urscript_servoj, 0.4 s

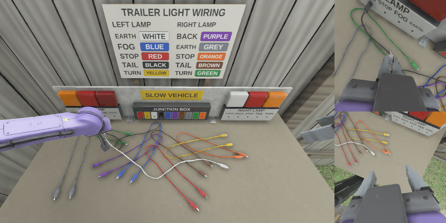R joints 146 102 72 122 -26 -133 43, 374 -405 304, 32 20 -93, 54 -84 0, 80. L joints 120 60 46 120 -96 -76 110, 523 293 83, 45 19 -87, 38 -93 0, 12. Torso joints 749. Base. Head 0 46. Camera 130 1 626, 69 1 -72, 1 -100 0
servoj([2.5533, 1.7868, 1.2551, 2.1299, -0.4571, -2.3214, 0.7494]) # right
rq_move(38) # right
servoj([2.0916, 1.0537, 0.8090, 2.1007, -1.6798, -1.3272, 1.9257]) # left
rq_move(224) # left
set_torso([0.749])
set_base([0.000, 0.000, 0.0000])
set_head([0.0081, 0.8090])

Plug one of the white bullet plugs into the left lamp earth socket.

servoj([1.9824, 0.9847, 0.8568, 1.8605, -1.6756, -0.9668, 1.3010]) # left
rq_move(255) # left
set_base([0.000, 0.000, 0.0001])
